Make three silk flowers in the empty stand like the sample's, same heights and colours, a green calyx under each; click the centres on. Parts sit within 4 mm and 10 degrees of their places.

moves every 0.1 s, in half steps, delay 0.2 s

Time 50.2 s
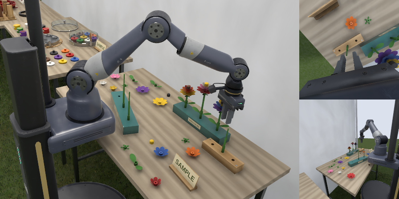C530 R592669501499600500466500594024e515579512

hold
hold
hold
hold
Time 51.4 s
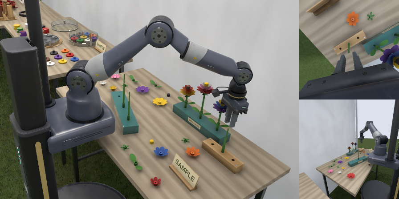C530 R593670501500600500466500594024e515580512

R496570499500502500500
R498574498
R496568497
R496552499
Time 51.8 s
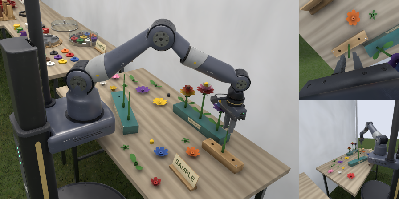C530 R593682500500600500467500594024e519585511

R498532500
R498520500
R498508500
hold
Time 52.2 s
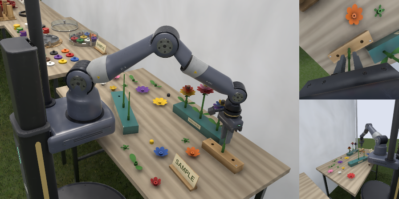C530 R593692500500600500467500594024e521589511

hold
R500498500500500500495
hold
R498498500500500500495
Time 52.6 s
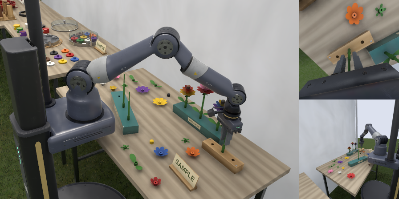C530 R593693500500600500467500594024e521589511

R496498499500500500495
hold
R498498500500500500495
hold
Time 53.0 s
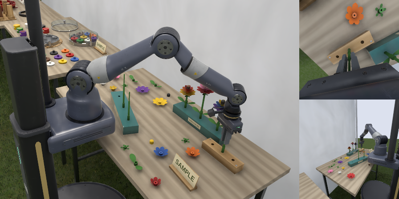C530 R593693500500600500467500594014e521589511

R500498500500500500497
hold
hold
hold
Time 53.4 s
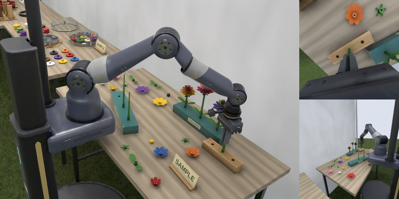C530 R593693500500600500467500594007e521590511

hold
R498472502
R496446501
R492434503500498498500
R485442510
R461450531500496500500
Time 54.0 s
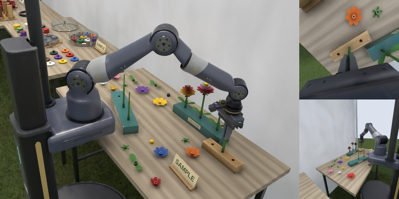C530 R592684500500600500466500594007e518585511

R436464552500494500500
R421474562500494500500
R414482567500492500500
R414488569500492502500
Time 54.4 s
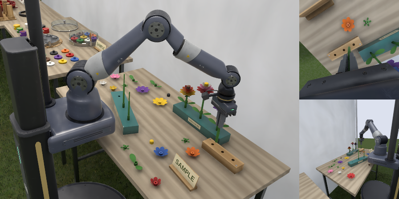C530 R581676511501600500463500593007e509572517

R412490571502490502500
R414492569502490500500
R414492569500490500500
R412492571500490502500
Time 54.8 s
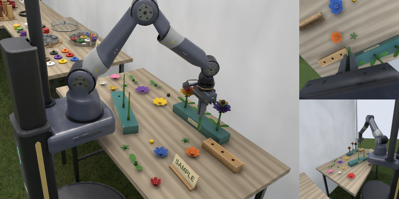C530 R563674526500600500456500590007e497561524

R412494571500490502500
R414496569502490500500
R414496569502490500500
R414494569502490500500
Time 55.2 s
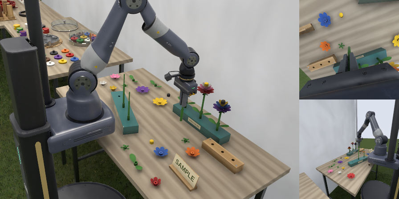C530 R545673542500600500449500586007e486554530

R416494567500490502500
R414494569500490502500
R414496569502490500500
R414496571502488500500
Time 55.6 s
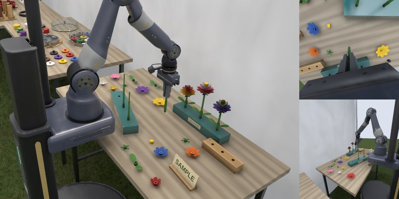C530 R527672558500600499443501582007e475550536

R414494569502488502500
R416494569500490502500
R416494571500490500500
R414496571502490500500
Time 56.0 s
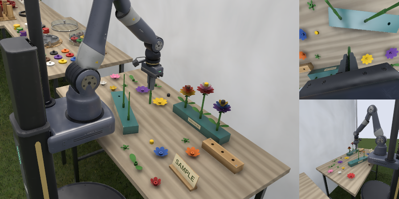C530 R509671574500600499437501577007e465548540

R414496569502490502500
R418498568502492502500
R418498572502492502500
R418500570502492502500
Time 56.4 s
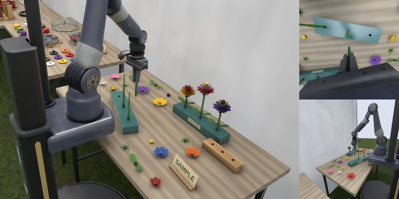C530 R491670590501600500431501573007e459548545

R420504566500492502500
R441512550
R463518533502498500500
R482514516502498500500
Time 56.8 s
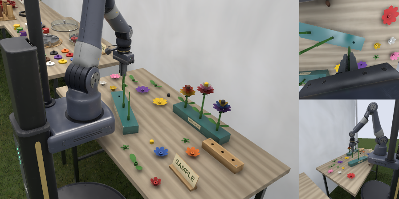C530 R476671604500600499428501569007e454549552

hold
hold
hold
hold
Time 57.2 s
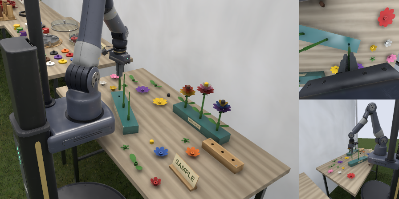C530 R473673606500600500427500568007e454550554

hold
R502500498
hold
R502498498
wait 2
R499516494
R497532494
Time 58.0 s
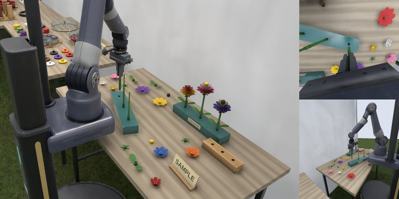C530 R474673606500600500427500568007e454550554

R497536494
R499532494
R499524496
R500518498
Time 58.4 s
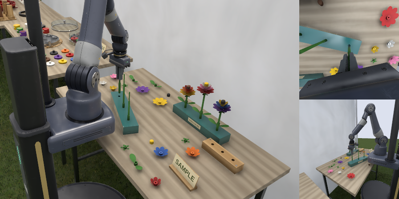C530 R473680605500600500427500568007e456552559

R500516498
R500516498
R500510498
hold
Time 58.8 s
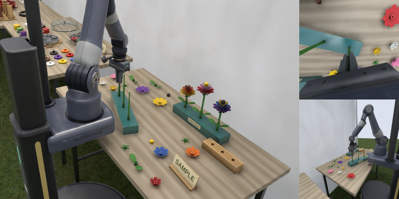C530 R473684605500600500427500568007e457554562

hold
hold
R500512498
R500526498
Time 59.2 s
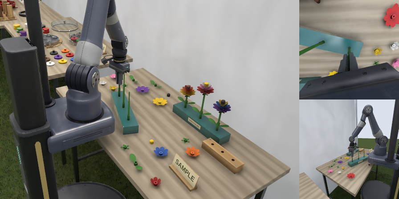C530 R473685605500600500427500568007e457554563

R500532498
R500528498
R500518498
R500506498500500500513
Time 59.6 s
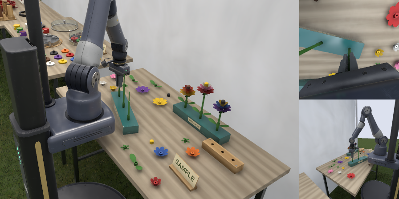C530 R473691605500600500427500568007e459558568

R500502498
hold
hold
hold
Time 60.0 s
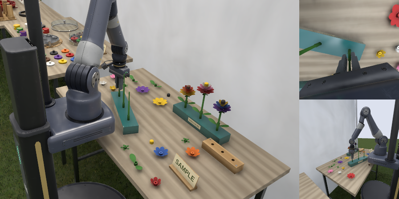C530 R473692605500600500427500568020e459558569

hold
hold
R500476498
R500448498
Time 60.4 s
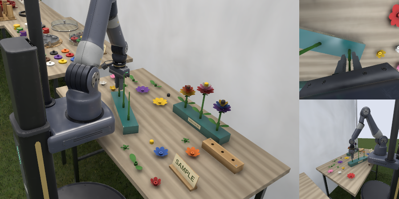C530 R473692605500600500427500568020e459558568

R500422498
R502410500500502500504
R501420506500508502500
R504444517497516504500
